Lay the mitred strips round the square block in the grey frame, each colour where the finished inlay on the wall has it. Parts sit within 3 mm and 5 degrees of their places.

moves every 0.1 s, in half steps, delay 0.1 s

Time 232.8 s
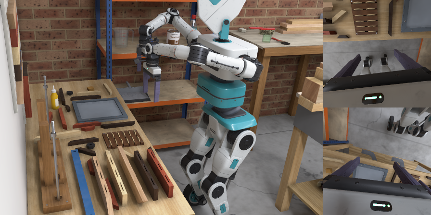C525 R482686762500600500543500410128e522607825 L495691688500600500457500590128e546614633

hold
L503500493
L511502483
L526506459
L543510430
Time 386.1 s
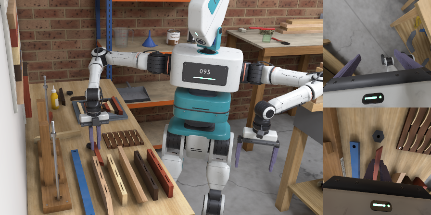C525 R433730614505599488594500535018e428641694 L607711559500600500401500517128e672624590

R485452558500484500500
R480464587500474500500e549510587
R478480605500470500500e562512591
R475494612500468500500e566504583
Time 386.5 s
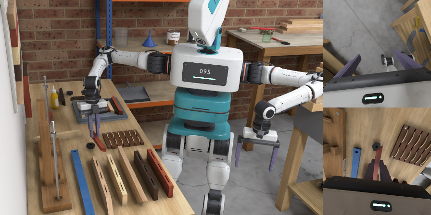C525 R429720632507599488586500551018e439643713 L607711559500600500401500517128e672624590

R475500612502466499500e566500572
R473500613503466501500e565496563
R473502613501466502500e564494554
R476502613500466500500e561490546
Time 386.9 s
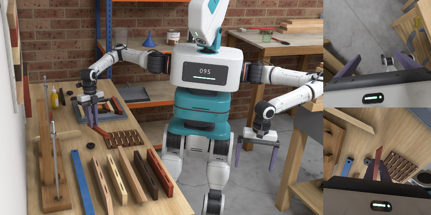C525 R423721657509599491570500571018e454643728 L607711559500600500401500517128e672624590

R475500612500466500500e556486538
R473500613502466499500e547468532
R475500612502466499500e534436519
R475500612501466502500e518400505
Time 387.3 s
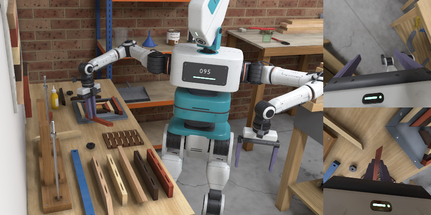C525 R418721682512599493550500587018e464635735 L607711559500600500401500517128e672624590

R473500613501466502500e505388490
R471498614501466502500e498410482
R473500613500466500500e496442483
R475500612500466500500e491460482
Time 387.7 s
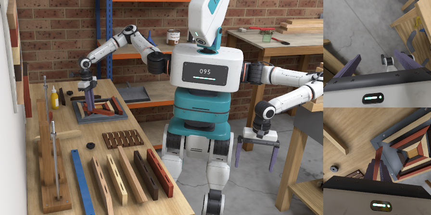C525 R413720704513599496530500595018e465619733 L607711559500600500401500517128e672624590

R475500612500466500500e481468479
R475500612500466500500e477480479
R473502613501466502500e484510494
R473502613501466502500
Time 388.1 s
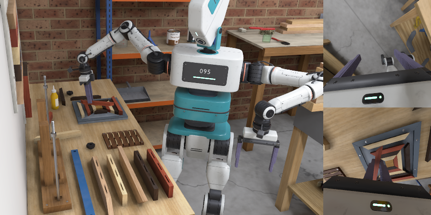C525 R407720729514599499505501600018e461612729 L607711559500600500401500517128e672624590

R476506613503466501500
R475508612503466501500
R473510606502466499500
R477510596500470500500
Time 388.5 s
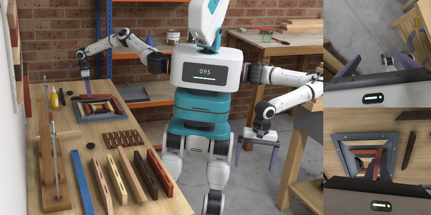C525 R401722756513599502477501597018e457627729 L607711559500600500401500517128e672624590

R484508567501480502500
R492506539503488501500
R496502517
R499502506502498499500
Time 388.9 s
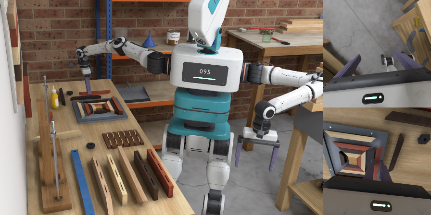C525 R399723766512599504467500594018e453635727 L607711559500600500401500517128e672624590

hold
R500500500
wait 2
R501516497
R502534496
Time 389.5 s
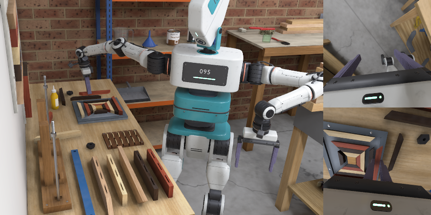C525 R398723767513599505467500594018e452636726 L607711559500600500401500517128e672624590

R501542497
R502540496
R506526487
R507512478
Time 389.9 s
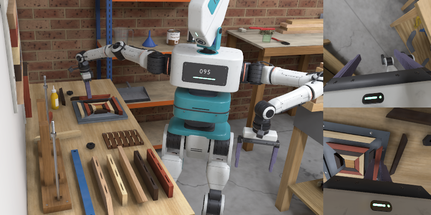C525 R399732766513599504467500594018e451641726 L607711559500600500401500517128e672624590

R508504476
R508502476
R508500483
hold
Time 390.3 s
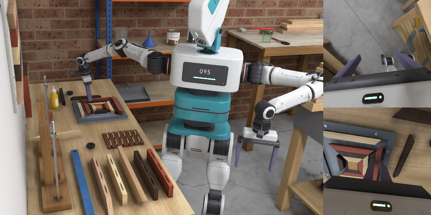C525 R401733760512599505467500594018e455636729 L607711559500600500401500517128e672624590

R497498509498500501500
R491500523
R491510523
R494520516502498499515
